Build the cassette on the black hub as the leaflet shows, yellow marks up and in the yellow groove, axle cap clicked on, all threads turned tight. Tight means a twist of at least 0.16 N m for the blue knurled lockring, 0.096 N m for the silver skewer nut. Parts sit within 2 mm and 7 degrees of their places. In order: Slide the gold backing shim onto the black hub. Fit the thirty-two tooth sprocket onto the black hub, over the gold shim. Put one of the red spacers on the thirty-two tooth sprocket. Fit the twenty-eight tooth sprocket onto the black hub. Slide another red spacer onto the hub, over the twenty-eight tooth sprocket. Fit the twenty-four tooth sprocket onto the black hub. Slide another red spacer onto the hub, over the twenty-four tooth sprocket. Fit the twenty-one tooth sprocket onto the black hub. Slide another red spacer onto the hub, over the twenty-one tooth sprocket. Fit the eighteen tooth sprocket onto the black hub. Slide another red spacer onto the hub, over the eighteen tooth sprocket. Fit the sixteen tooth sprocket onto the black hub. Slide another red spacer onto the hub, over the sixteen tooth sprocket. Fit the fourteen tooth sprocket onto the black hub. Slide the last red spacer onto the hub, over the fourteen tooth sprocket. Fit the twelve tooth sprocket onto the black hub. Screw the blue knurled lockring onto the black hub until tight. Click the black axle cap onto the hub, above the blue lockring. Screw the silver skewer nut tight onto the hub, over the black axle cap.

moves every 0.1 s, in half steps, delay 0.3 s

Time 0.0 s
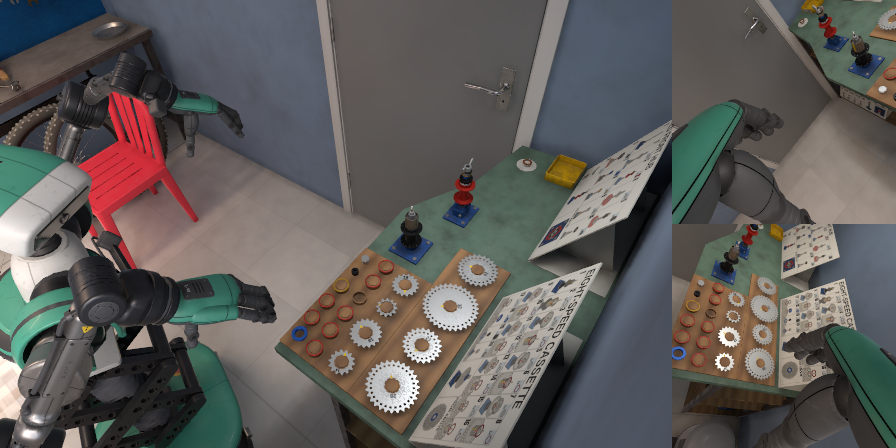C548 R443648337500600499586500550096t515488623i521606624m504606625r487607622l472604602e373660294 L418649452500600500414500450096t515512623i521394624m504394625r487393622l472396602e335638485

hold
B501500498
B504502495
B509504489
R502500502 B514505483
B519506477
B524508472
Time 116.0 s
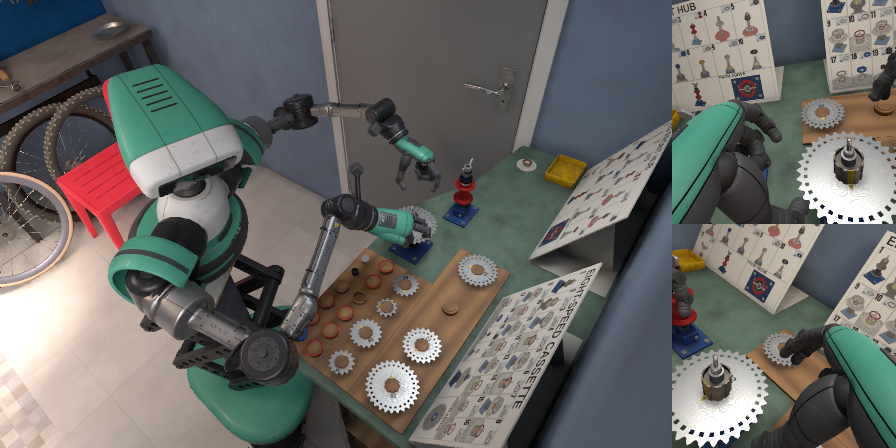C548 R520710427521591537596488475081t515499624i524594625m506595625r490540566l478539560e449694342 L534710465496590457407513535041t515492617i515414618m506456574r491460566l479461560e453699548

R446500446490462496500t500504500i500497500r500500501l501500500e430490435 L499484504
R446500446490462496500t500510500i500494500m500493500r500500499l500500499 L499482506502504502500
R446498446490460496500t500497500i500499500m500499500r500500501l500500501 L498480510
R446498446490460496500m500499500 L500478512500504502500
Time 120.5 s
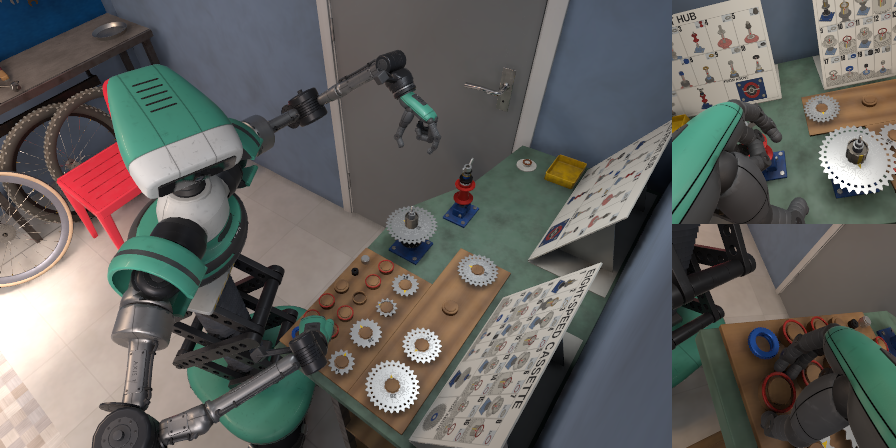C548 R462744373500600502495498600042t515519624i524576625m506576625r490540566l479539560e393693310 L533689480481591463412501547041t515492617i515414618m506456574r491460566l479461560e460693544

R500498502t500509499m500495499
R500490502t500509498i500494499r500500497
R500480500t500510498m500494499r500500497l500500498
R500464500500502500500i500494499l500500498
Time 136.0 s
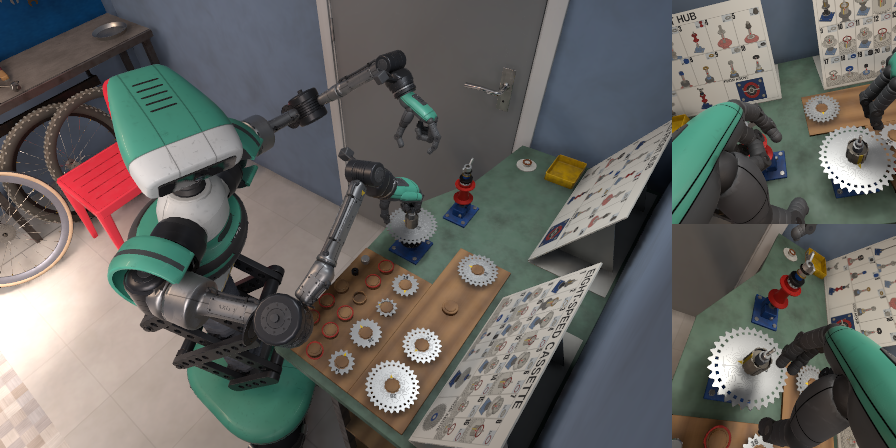C548 R516702434496600500583503555054t515512624i523581625m507581625r490541566l479539559e457685357 L533689480481591463412501547041t515492617i515414618m506456574r491460566l479461560e460693544

R436524420502468500500
R435526418502470500500
R433526416500470500500
R431526415500470502500
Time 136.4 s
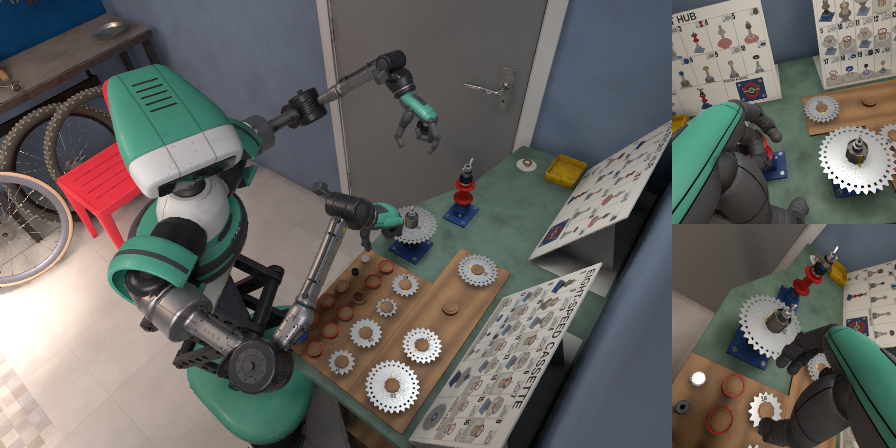C548 R503705417498600500571502571054t515512624i523581625m507581625r490541566l479539559e447692339 L533689480481591462412501547041t515492617i515414618m506456574r491460566l479461560e460693544

R433526416502470502500e411510436
R433526418502470500500
R433526416500470500500
R433526416500470500500
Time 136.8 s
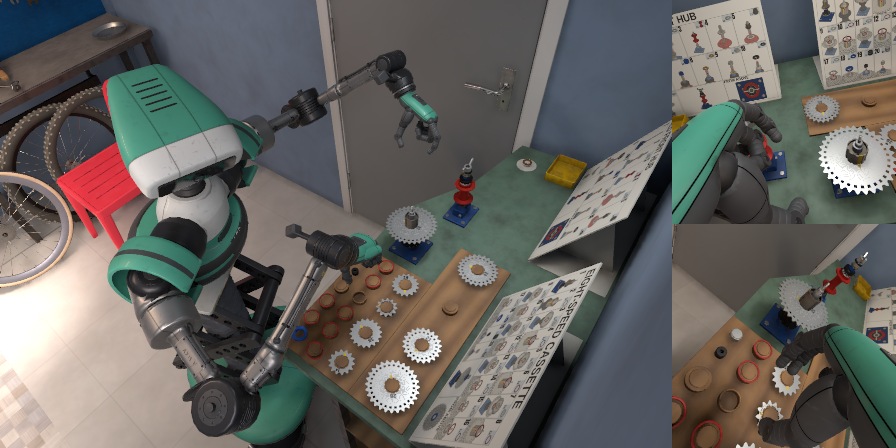C548 R489711401499600500554501584054t515512624i523581625m507581625r490541566l479539559e431698324 L533689480481591463412501547041t515492617i515414618m506456574r491460566l479461560e460693544

R433526416502472502500
R435526418502472502500
R443528430500470500500
R453536443500468500500
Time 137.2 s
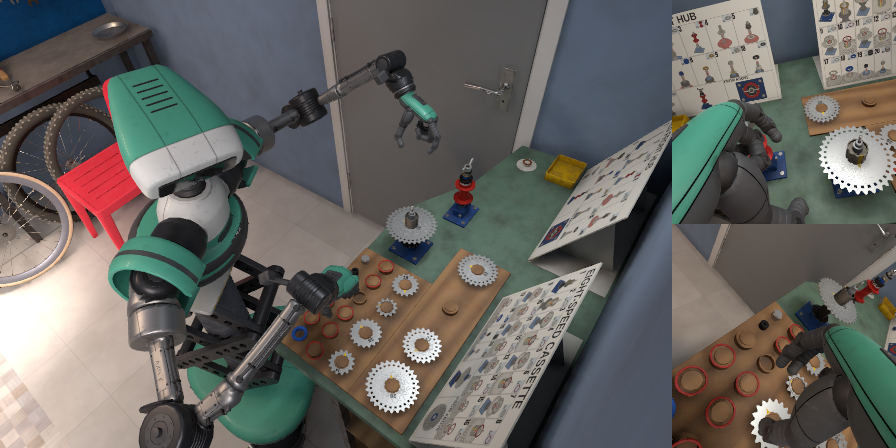C548 R477715386500600501538500592054t515512624i523581625m507581625r490541566l479539559e411698314 L533689480481591463412501547041t515492617i515414618m506456574r491460566l479461560e460693544

R463552455500472500500
R471564465500478500500
R483560479500484500500
R491546490500488502500
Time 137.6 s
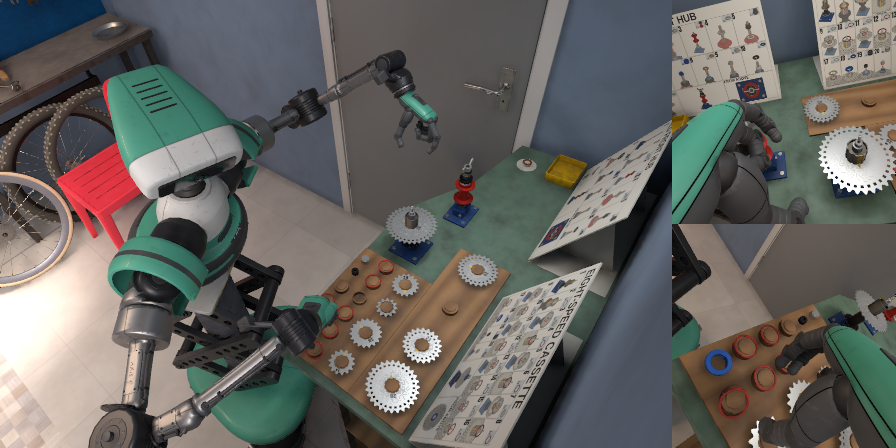C548 R464722370501600501515499599054t515512624i523581625m507581625r490541566l479539559e393693309 L533689480481591463412501547041t515492617i515414618m506456574r491460566l479461560e460693544

R498526498500492502500
hold
R500500500500500500500
hold
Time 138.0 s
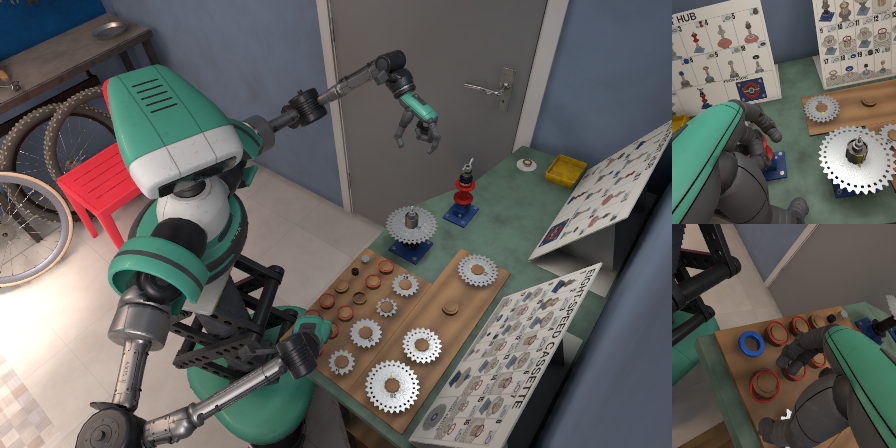C548 R461733367500600502504498600054t515512624i523581625m507581625r490541566l479539559e388692309 L533689480481591463412501547041t515492617i515414618m506456574r491460566l479461560e460693544

R500500500500500500500
R500508500500492500500
R502516500500486500500
R502520500500480500500
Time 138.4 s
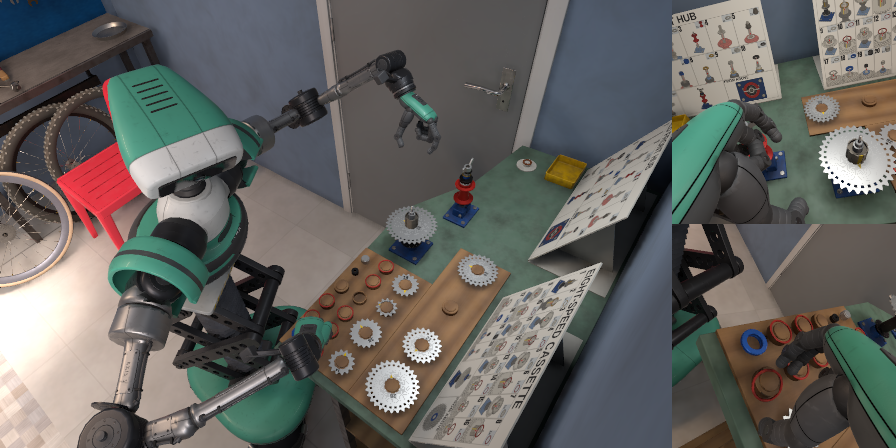C548 R461734367500600502504498600054t515512624i523581625m507581625r490541566l479539559e388693309 L533689480481591463412501547041t515492617i515414618m506456574r491460566l479461560e460693544

R504520499500480500500
R502514498500486500500
R500508500500494500500
R500506502
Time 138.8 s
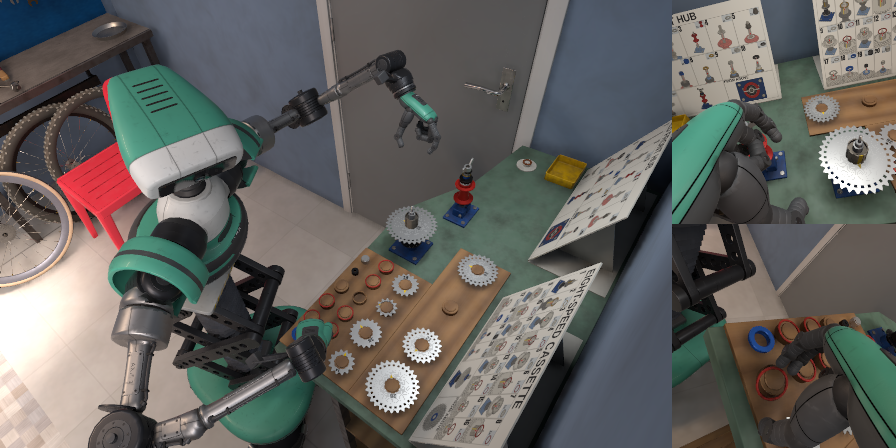C548 R462737367500600502493498600054t515512624i523581625m507581625r490541566l479539559e391695310 L533689480481591463412501547041t515492617i515414618m506456574r491460566l479461560e460693544

R499506504
R500504502
R500504502
R500504502
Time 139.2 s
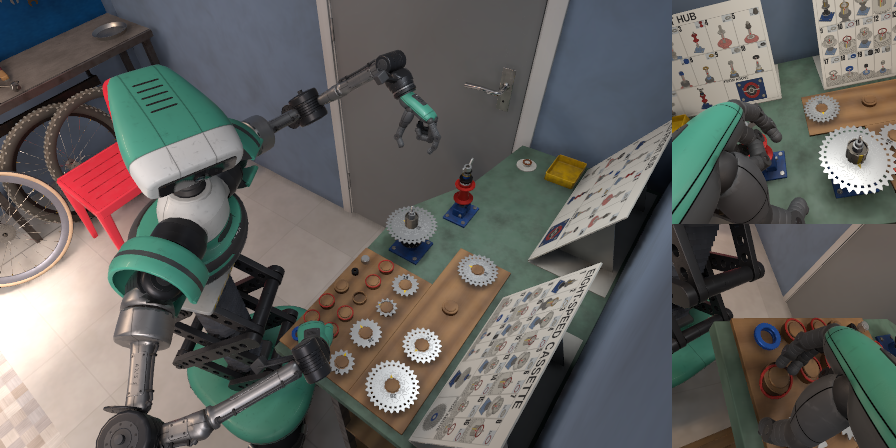C548 R462739366500600502488498599054t515512624i523581625m507581625r490541566l479539559e393697310 L533689480481591463412501547041t515492617i515414618m506456574r491460566l479461560e460693544

R499504504
R499502504
R499502504e502496500
R499502504e502496500
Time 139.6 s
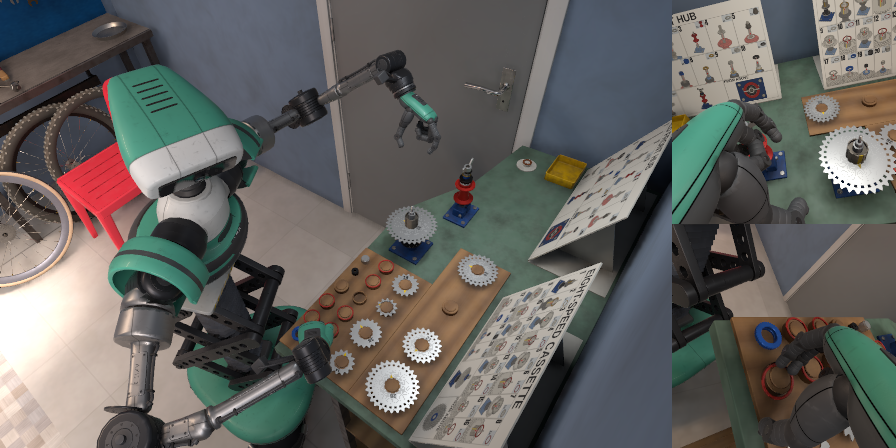C548 R462740367500600502488498599054t515512624i523581625m507581625r490541566l479539559e393698310 L533689480481591463412501547041t515492617i515414618m506456574r491460566l479461560e460693544

R499502504e500496500
R497500504
R499494504
R499490506
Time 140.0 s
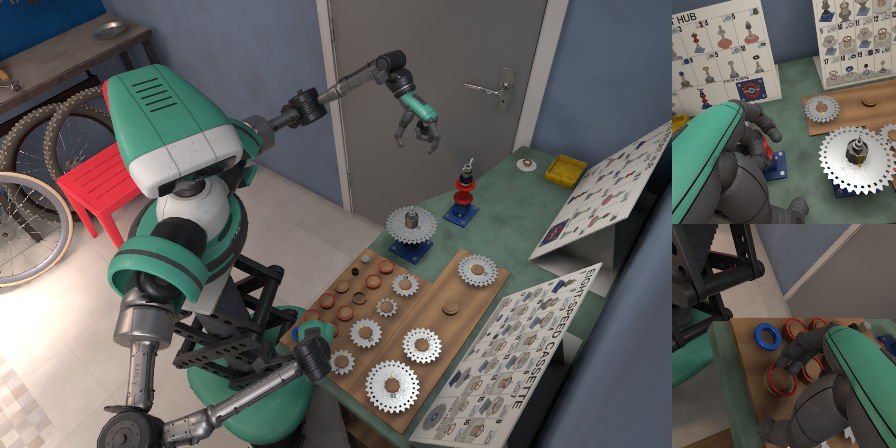C548 R462741368500600502488498599054t515512624i523581625m507581625r490541566l479539559e393697310 L533689480481591463412501547041t515492617i515414618m506456574r491460566l479461560e460693544

R498488512
R497484518
R496482522
R497488516
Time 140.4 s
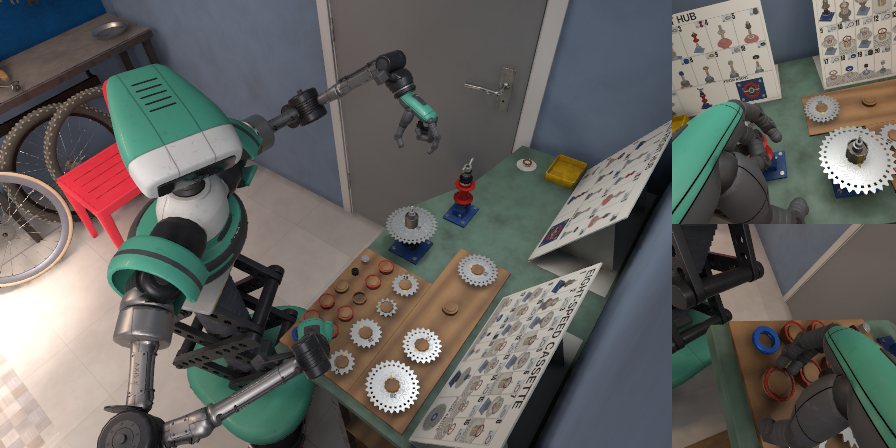C548 R462740369500600502488498599054t515512624i523581625m507581625r490541566l479539559e393697310 L533689480481591463412501547041t515492617i515414618m506456574r491460566l479461560e460693544

hold
hold
hold
R502514500
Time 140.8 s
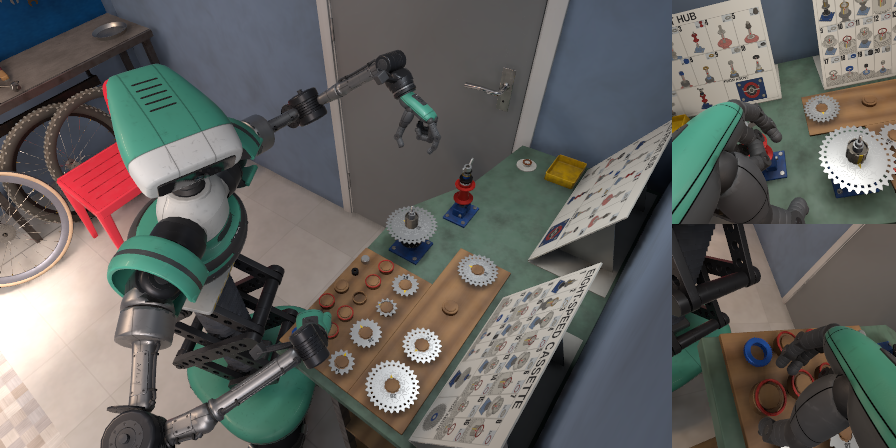C548 R461737372500600502488498599054t515512624i523581625m507581625r490541566l479539559e395698310 L533689480481591463412501547041t515492617i515414618m506456574r491460566l479461560e460693544

R506528503
R506530503500500498500
R502522502
hold
hold
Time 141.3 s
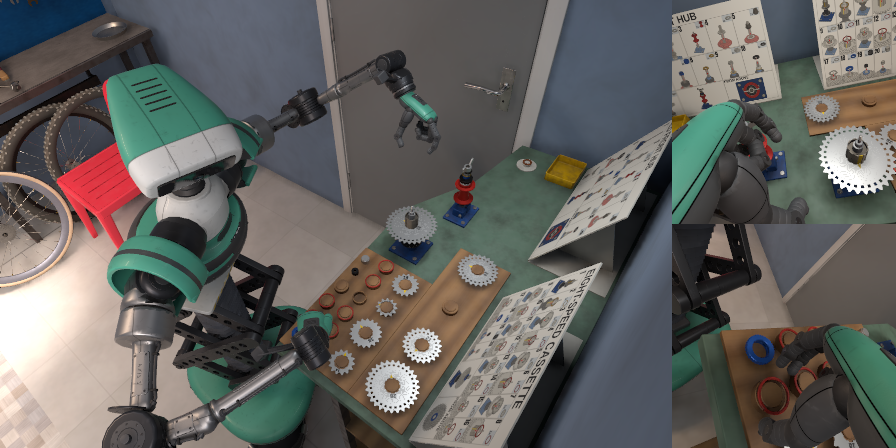C548 R462740373500600502488498599054t515512624i523581625m507581625r490541566l479539559e395699311 L533689480481591463412501547041t515492617i515414618m506456574r491460566l479461560e460693544

R500500500
hold
Rt500504500i500497500m500497500
Rt500510500i500492500m500492500
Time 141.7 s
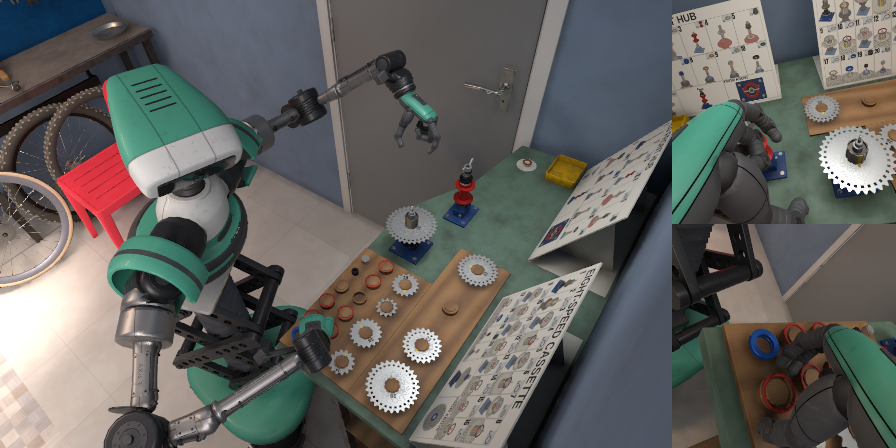C548 R462743373500600502488498599054t515512624i523581625m507581625r490541566l479539559e395699311 L533689480481591463412501547041t515492617i515414618m506456574r491460566l479461560e460693544

Rt500504500i500495500m500494500
Rt500506499m500498499r500500499l500500499
Rt500501500i500498500m500498500r500499500l500499500
Rt500503500i500495500m500495500
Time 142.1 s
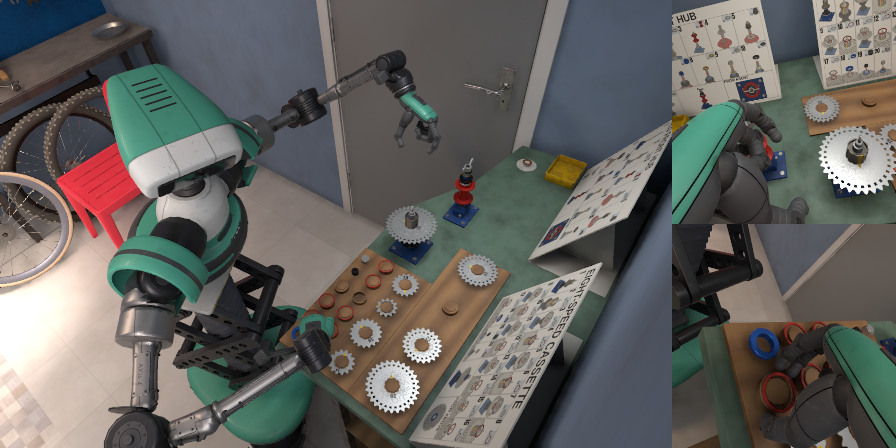C548 R462743373500600502488498599043t515518625i523576626m507576625r490541566l479539559e395699311 L533689480481591463412501547041t515492617i515414618m506456574r491460566l479461560e460693544

Rt500503500m500496500r500500501l500500501
Rt500501500i500499500m499500500
Rt500506499i500499499m500499499r500501499l500501499
Rt501510498i500497499m500497499r500500497l501500497
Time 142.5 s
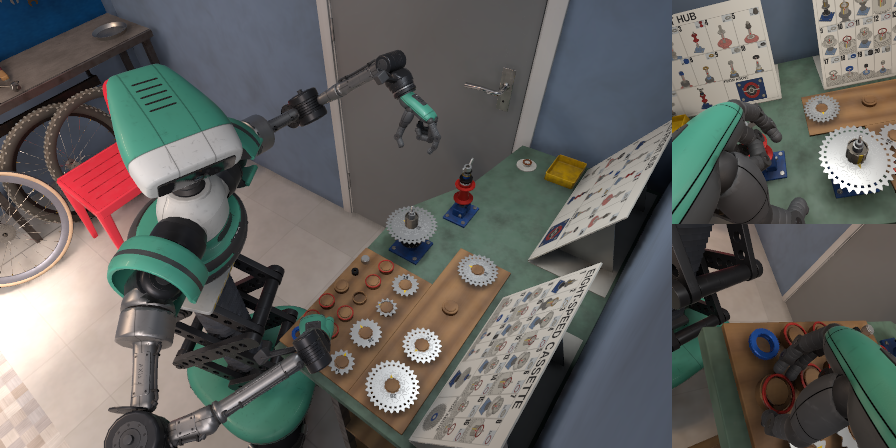C548 R462743373500600502488498599038t515520624i523572626m507573625r490540566l479539559e395699311 L533689480481591463412501547041t515492617i515414618m506456574r491460566l479461560e460693544

Rt501512498i500496499m500495499l501500497
Ri499494499m500494499r500500497
Rr500500497l501500497
Rt500508499r500500497
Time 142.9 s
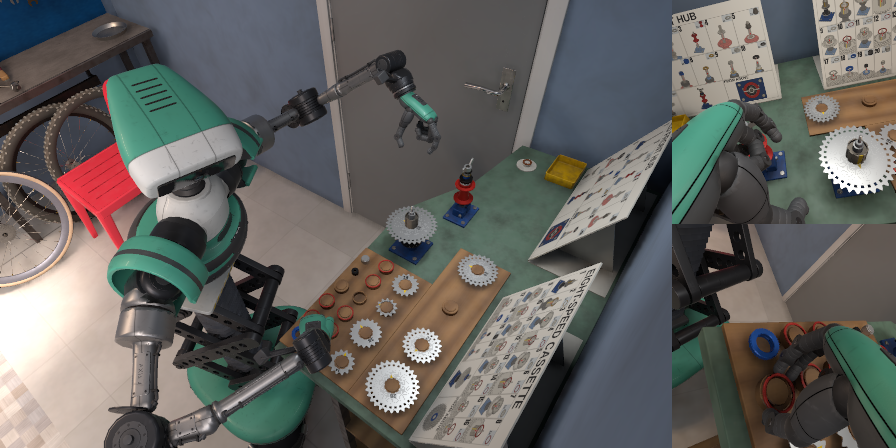C548 R462743373500600502488498599036t515522624i524572625m506574625r490540564l479539558e395699311 L533689480481591463412501547041t515492617i515414618m506456574r491460566l479461560e460693544

Rt500507499i500496500m500496499r500500497
Rr500500497l500500498
Ri500497500
R500498500r500501498l500501498
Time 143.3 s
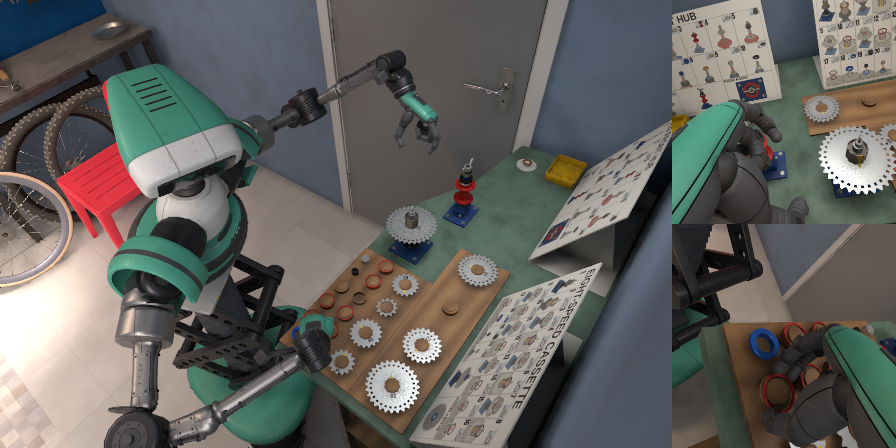C548 R462743373500600502488498599036t515522624i523572625m506573625r490540561l479539555e395699311 L533689480481591463412501547041t515492617i515414618m506456574r491460566l479461560e460693544

R500494500
R500488500
R500484500r499501499l500501499
R500486500
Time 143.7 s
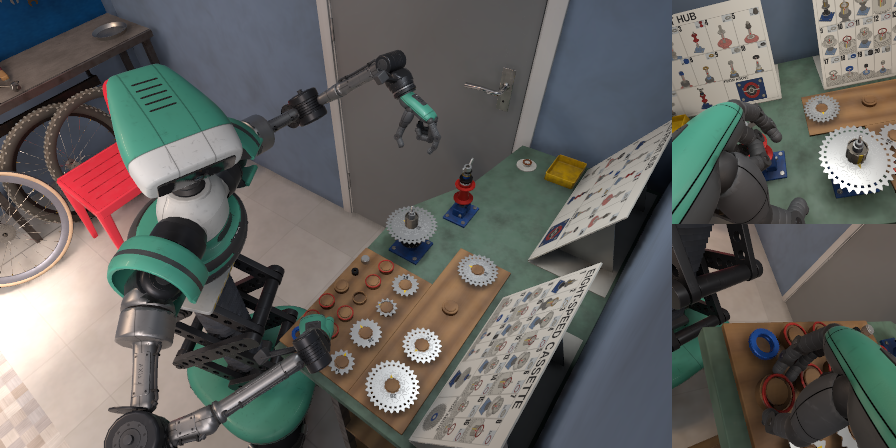C548 R462743373500600502488498599036t515521624i524572626m506573625r490540558l479539553e395699311 L533689480481591463412501547041t515492617i515414618m506456574r491460566l479461560e460693544

R500492500
R500496500r500502499
hold
hold
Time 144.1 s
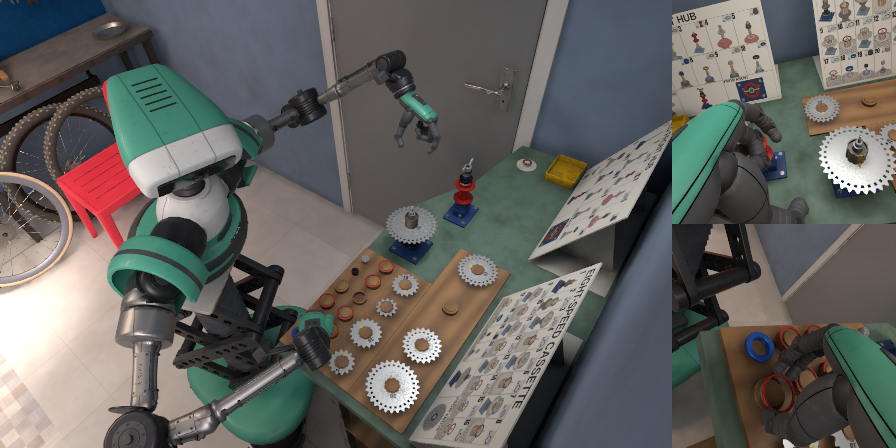C548 R462740373501600502488498599036t515521624i524572626m506573625r490541557l479541552e395699311 L533689480481591463412501547041t515492617i515414618m506456574r491460566l479461560e460693544

R500492500
R500482500
R500466500500504500500
R500450502500508500500
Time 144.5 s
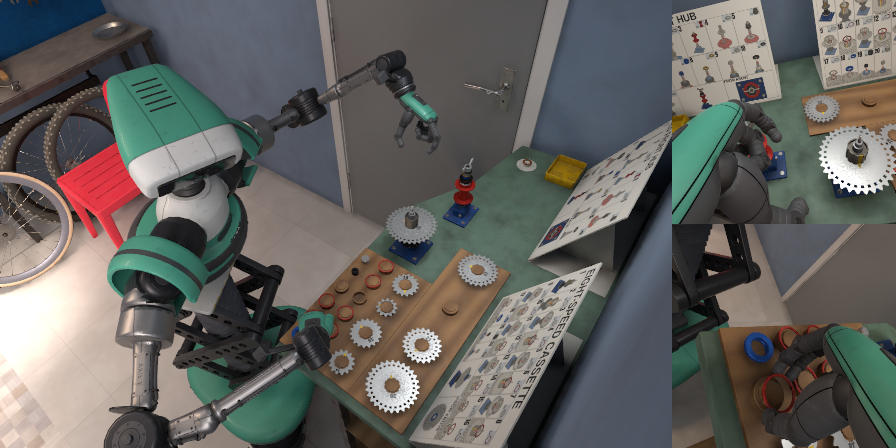C548 R462740373500600502488498599036t515521624i524572626m506573625r490543556l479541551e395699311 L533689480481591463412501547041t515492617i515414618m506456574r491460566l479461560e460693544

R507428507500514500500
R515414519500518500500
R535426542500520500500
R552448564500522500500e580514519
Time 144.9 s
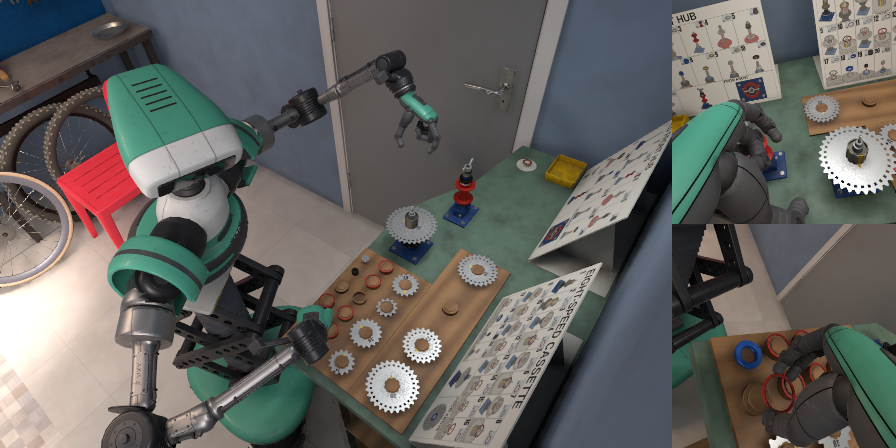C548 R462734373501600502491498600036t515521624i524572626m506573625r490543556l479541551e395697310 L533689480481591463412501547041t515492617i515414618m506456574r491460566l479461560e460693544

R566464578500524500500t501509499i499496499l500501500
R570468581500524498500t501510498m500495499
R570472581500522498500t501511498i499495499
R567472582500520498500t501512498
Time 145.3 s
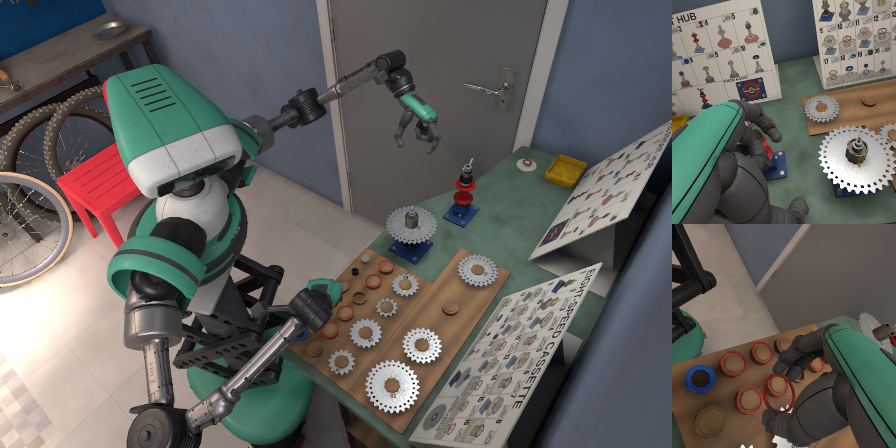C548 R471718383501600502507498600036t515521624i524572626m506573625r490543556l479541551e406698312 L533689480481591463412501547041t515492617i515414618m506456574r491460566l479461560e460693544

R567472582498520498500t501511498m500494498
R567472582499522496500
R570474581501522496500r500500499
R570474581501520496500e567474560
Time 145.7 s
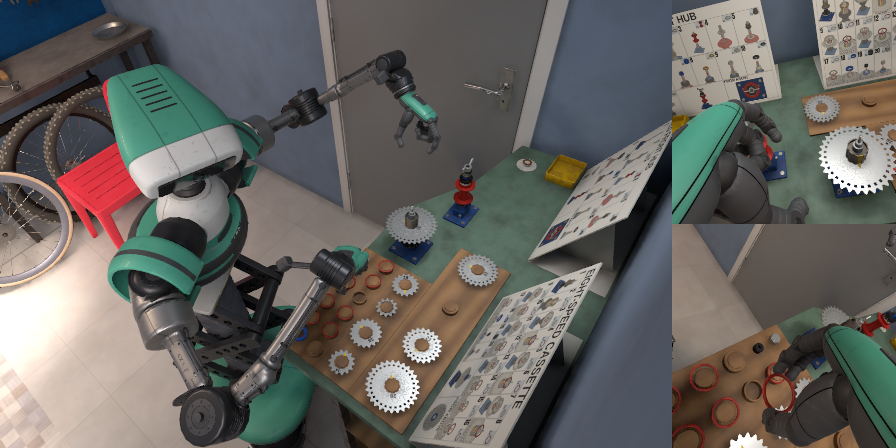C548 R485712399501600501523498597036t515522624i524572625m506573625r490543556l478542551e426700321 L533689480481591463412501547041t515492617i515414618m506456574r491460566l479461560e460693544

R570474581501522496500e562468565
R570474581501522496500e557466568
R570478581500522498500
R569484583500522498500
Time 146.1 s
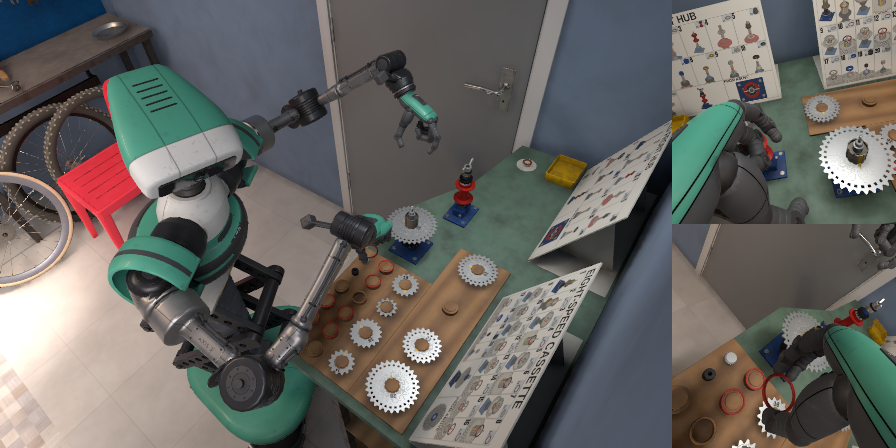C548 R500707416502600501537499593035t515522624i524572625m506573625r490543556l478542551e442696334 L533689480481591463412501547041t515492617i515414618m506456574r491460566l479461560e460693544

R571490583501522496500
R570496581501520496500
R560508567501520496500
R548522553499518496500
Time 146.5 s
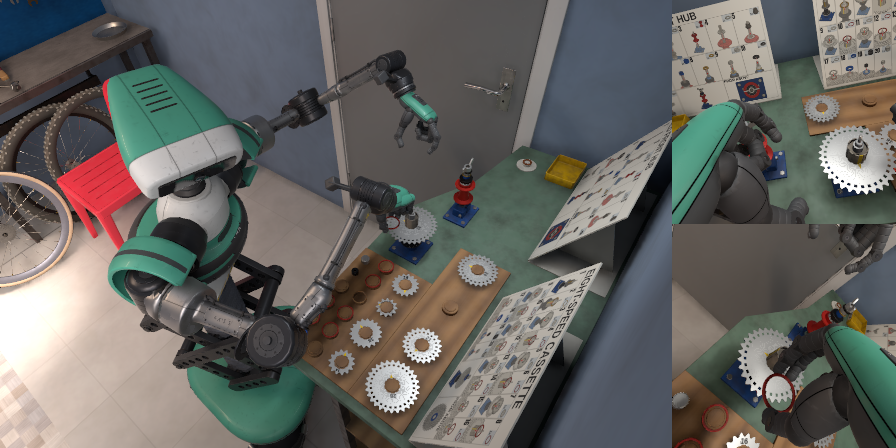C548 R514702433502600500551499586035t515522624i524572625m506573625r490543556l478542551e453689350 L533689480481591463412501547041t515492617i515414618m506456574r491460566l479461560e460693544

R531536534501516496500
R517546519501512496500
R509548506500510498500
R504542501500508498500
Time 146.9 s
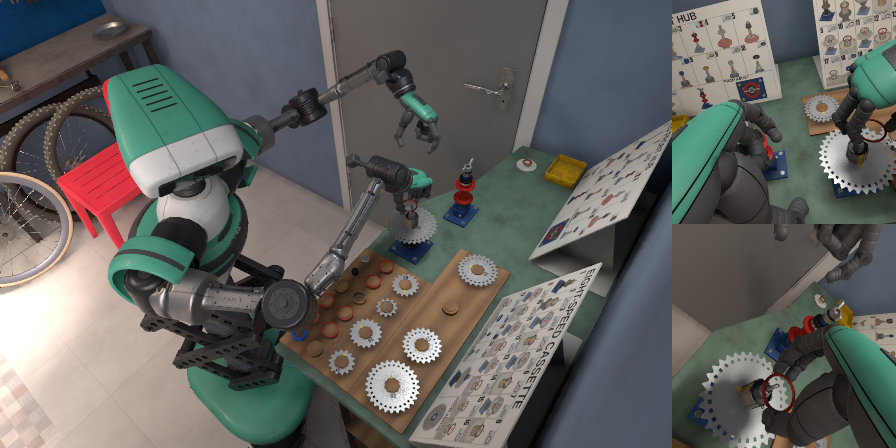C548 R525705446504600499562498579035t515522624i524572625m506573625r490543556l478542551e459686365 L533689480481591463412501547041t515492617i515414618m506456574r491460566l479461560e460693544

R500526498
hold
hold
hold
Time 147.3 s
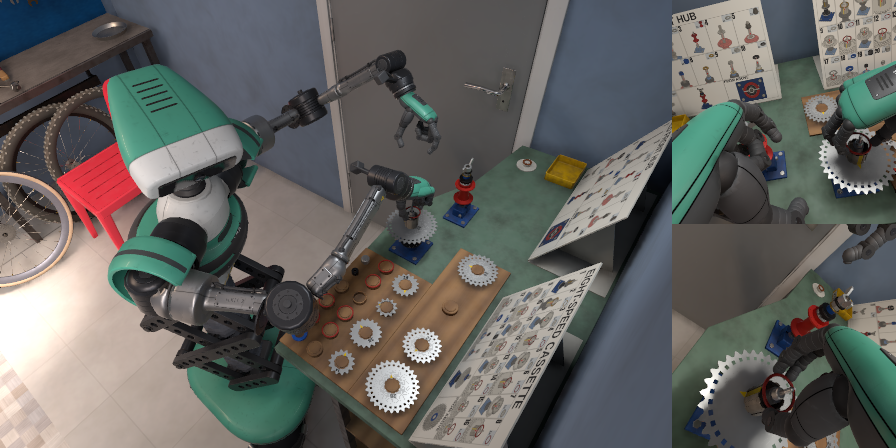C548 R527714447504600499567497574035t515522624i524572625m506573625r490543556l478542551e459690367 L533689480481591463412501547041t515492617i515414618m506456574r491460566l479461560e460693544

R498504500498500502500
R496506499497500504500
R496506499
R498504500
R500504500
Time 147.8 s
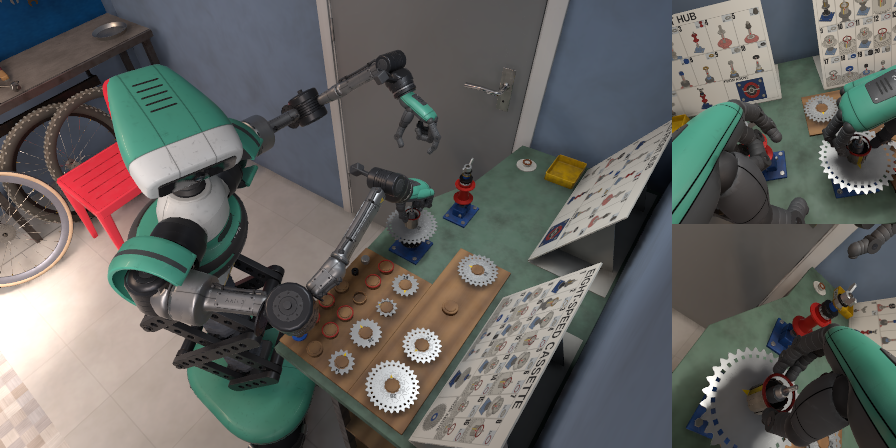C548 R527714447504600499567498574035t515522624i524572625m506573625r490543556l478542551e459690367 L533689480481591463412501547041t515492617i515414618m506456574r491460566l479461560e460693544

R500504500
R502502500e500494498
R502502500
R500502500
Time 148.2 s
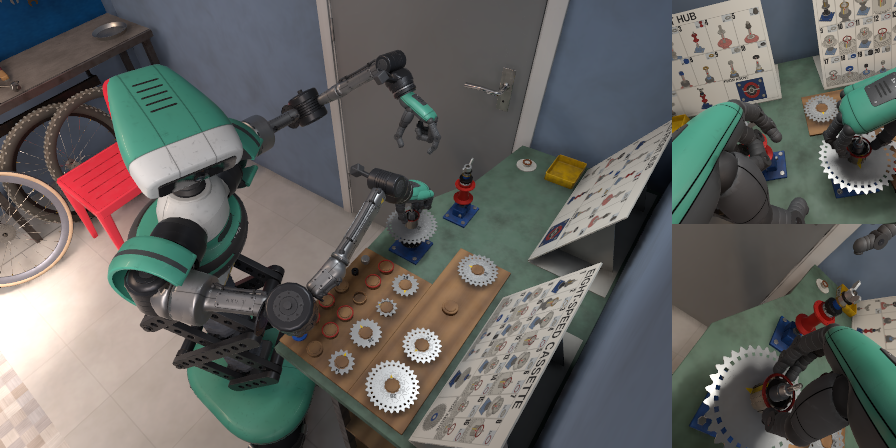C548 R527716447503600498567499574035t515522624i524572625m506573625r490543556l478542551e459691367 L533689480481591463412501547041t515492617i515414618m506456574r491460566l479461560e460693544

R498506500
hold
hold
hold
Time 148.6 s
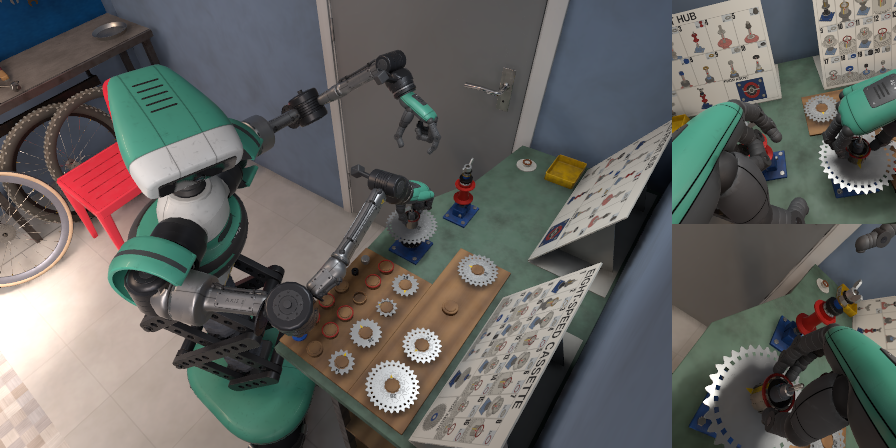C548 R527716447503600498567499574035t515522624i524572625m506573625r490543556l478542551e459690366 L533689480481591463412501547041t515492617i515414618m506456574r491460566l479461560e460693544

R500510500
R500522500
R498526500
R500522500t499511498
R500512500
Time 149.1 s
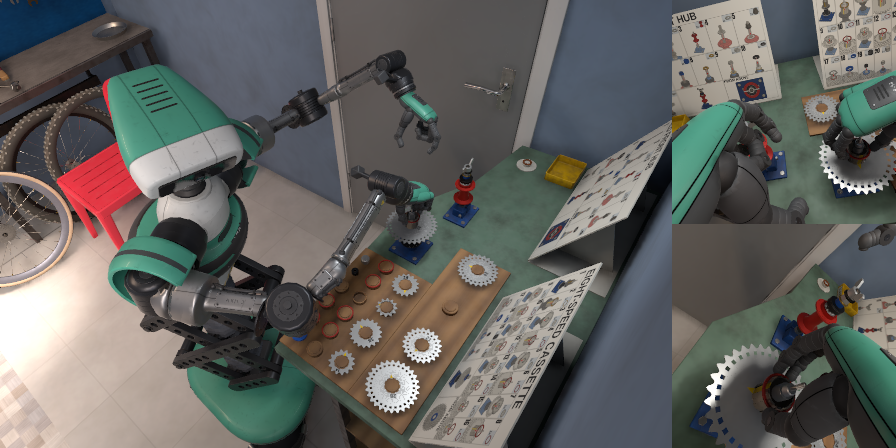C548 R527718447503600498567499574035t515522624i524572625m506573625r490543556l478542551e459691366 L533689480481591463412501547041t515492617i515414618m506456574r491460566l479461560e460693544

hold
hold
hold
hold
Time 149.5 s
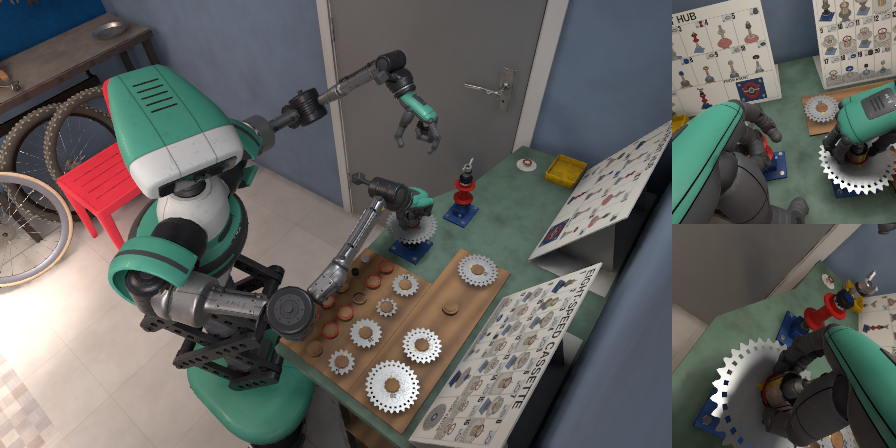C548 R527722447503600498567499574035t515522624i524571625m506573625r490543556l478542551e459693366 L533689480481591463412501547041t515492617i515414618m506456574r491460566l479461560e460693544

Rt501506499i499497499m500497499
Rt499500500i500499500m500499500
Rt500499500i500501500m500501500
Rt500499500i500502500m500502500
Rt500498500i500503500m500503500
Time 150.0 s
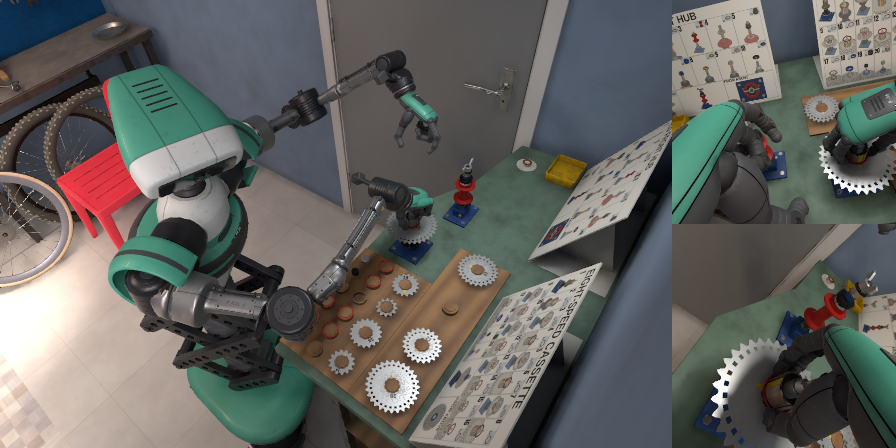C548 R527722447503600498567499574036t514522624i523572625m506574625r490543556l478542551e459693366 L533689480481591463412501547041t515492617i515414618m506456574r491460566l479461560e460693544

Rt500497500i500503500m500503500
Rt501493500i500506500m500504500r500498504l500498502
Rt501493500r500499504l500499503
Rt501494500i500503500r500498507l501498505
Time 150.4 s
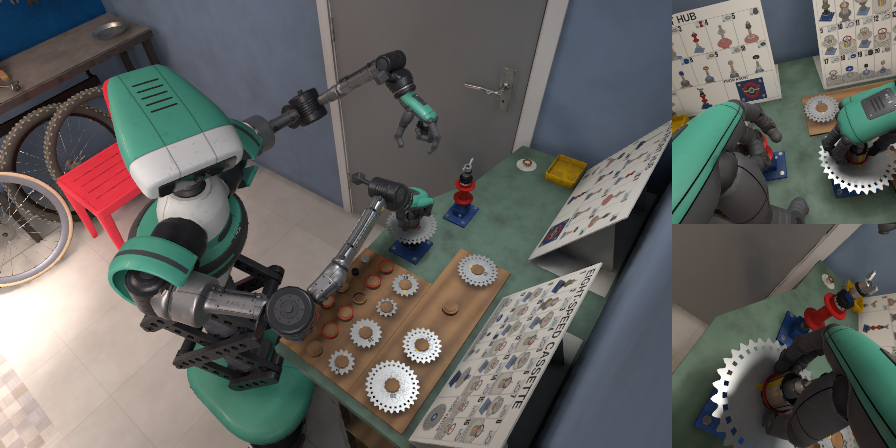C548 R527722447503600498567499574041t514520624i524574625m506576625r490543556l478542551e459693366 L533689480481591463412501547041t515492617i515414618m506456574r491460566l479461560e460693544

Rl500500504
Rr500500503l500500503
Rr500500502l500500502
Rt501500500r500500502
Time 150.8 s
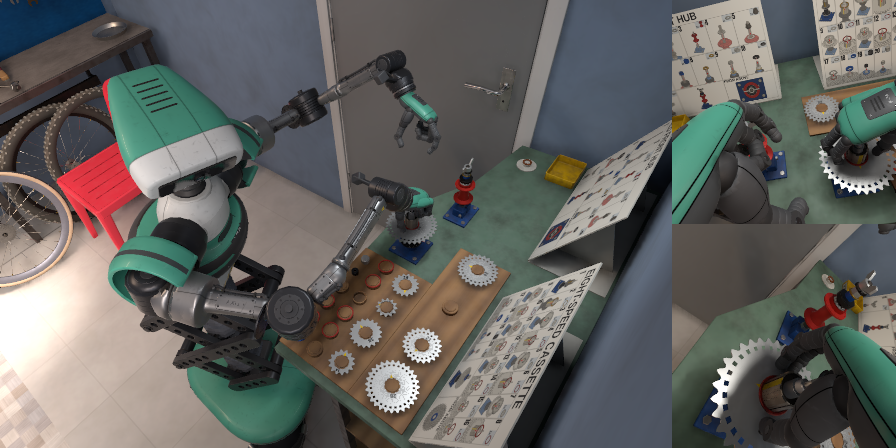C548 R527722447503600498567499574051t515513624i524579625m506579625r490541560l478540554e459693366 L533689480481591463412501547041t515492617i515414618m506456574r491460566l479461560e460693544

Rt501501500
Rt500504500i500498500m500498500l501499501
R500488500t500501500i500501500m500501500
R500468500t500490501i500512502m500511501r500500501
R500444500t500478500i500524500m500523501l500500501
R498426500t500476498i500524498m500525500
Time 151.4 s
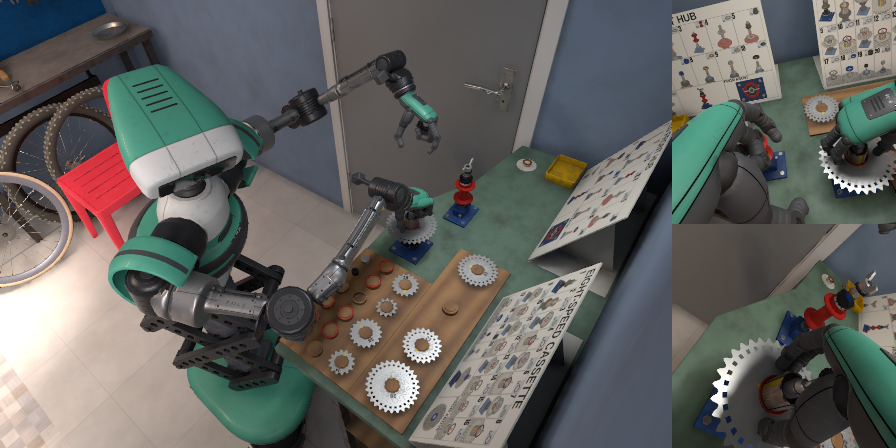C548 R527722447503600498567499574051t515513624i524579625m506579625r490541565l478540558e459693366 L533689480481591463412501547041t515492617i515414618m506456574r491460566l479461560e460693544

R498424500
R500440500
R500464500
R500484500
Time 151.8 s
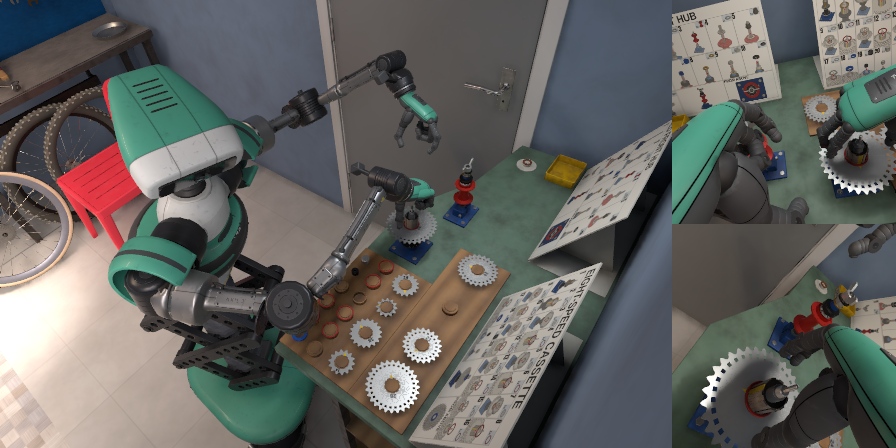C548 R527712447503600498567499574091t515494625i524600626m506600627r490541566l479539559e459689367 L533689480481591463412501547041t515492617i515414618m506456574r491460566l479461560e460693544

hold
hold
hold
Rm500499500
